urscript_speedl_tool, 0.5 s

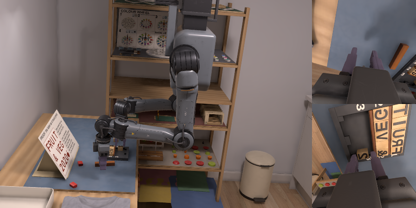R -133 859 1735, -1 100 0, -100 -1 -5, 33. L -188 832 1440, 0 100 0, -25 0 97, 34. Base. Camera 920, 3 33 94, 100 -8 0

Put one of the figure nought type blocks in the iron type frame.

speedl(in_tool([-0.192, 0.087, -0.019, 0.01, 0.00, -0.37]), a=5) # right
rq_move(142) # right
speedl(in_tool([0.000, 0.000, 0.000, 0.00, 0.00, 0.00]), a=5) # left
rq_move(163) # left
set_base([0.000, 0.000, 0.000])
